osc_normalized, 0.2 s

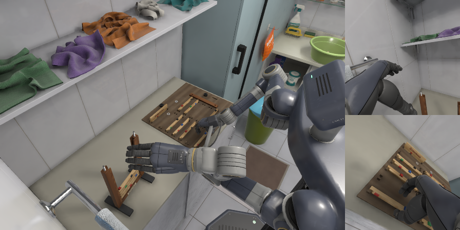R 353 -396 841, 0 0 -100, 89 -45 0, 39, tips 15 20 125, 24 74 125, 7 73 125, -10 40 66, -22 39 60. L 511 124 1321, 62 -33 -71, -78 -34 -52, 96, tips 15 12 123, 21 -106 124, 4 -106 125, -13 -107 122, -28 -104 102. Base. Camera 379 486 1852, 13 -70 -70, -98 -18 0

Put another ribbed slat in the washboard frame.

[0.005, 0.001, -0.086, 0.000, 0.000, 0.000, 0.40, -0.001, 0.038, -0.006, 0.002, -0.023, -0.005, 0.000, -0.020, -0.002, 0.000, 0.000, 0.000, 0.000, 0.000, 0.000, 0.000, 0.000, 0.000, 0.000, 0.000, 0.000, -1.00, 0.000, 0.000, 0.000, 0.000, 0.000, 0.000, 0.000, 0.000, 0.000, 0.000, 0.000, 0.000, 0.000, 0.000, 0.000, 0.000, 0.000, 0.000]
